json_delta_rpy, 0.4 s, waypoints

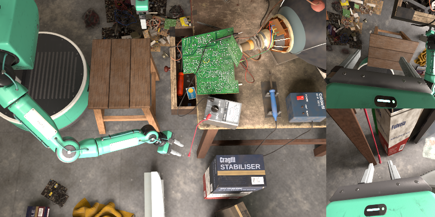R 794 -442 284, 70 -22 -69, -26 -97 4, 40. L 646 31 756, 0 0 -100, 0 -100 0, 110. Camera 739 -808 1888, -2 34 -94, 100 -1 -2

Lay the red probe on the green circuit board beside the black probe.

{"right": {"position": {"x": 2.7, "y": 4.7, "z": -16.1}, "rotation": {"roll": 2.6, "pitch": -0.1, "yaw": -2.6}}, "left": {"position": {"x": -0.2, "y": 0.0, "z": 0.2}, "rotation": {"roll": -0.1, "pitch": 0.0, "yaw": 0.0}}}
